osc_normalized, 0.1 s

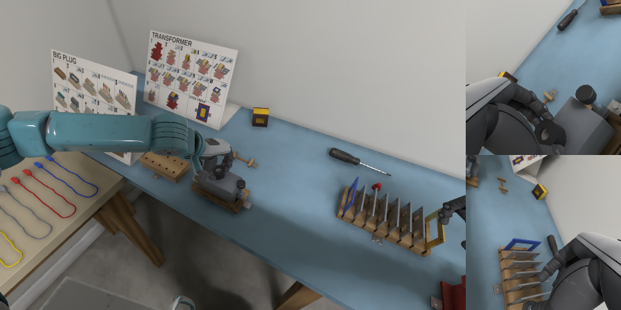R 380 -337 193, 1 0 -100, 87 50 1, 18, tips 15 24 124, 15 70 125, 7 43 74. L 461 153 106, -1 1 -100, -89 46 1, 30, tips 17 -24 124, 24 -70 125, 7 -70 125. Base. Head 15 48. Camera 120 21 577, 65 17 -74, 26 -97 0

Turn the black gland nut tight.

[0.000, 0.000, 0.000, 0.000, 0.000, 0.000, 0.62, 0.000, 0.000, 0.000, 0.000, 0.000, 0.000, 0.000, 0.000, 0.000, 0.000, 0.000, 0.000, -0.002, -0.004, -0.240, 0.68, 0.000, -0.011, -0.004, 0.000, 0.006, -0.001, 0.000, 0.000, 0.000, 0.000, 0.000, 0.000, 0.000, 0.000]
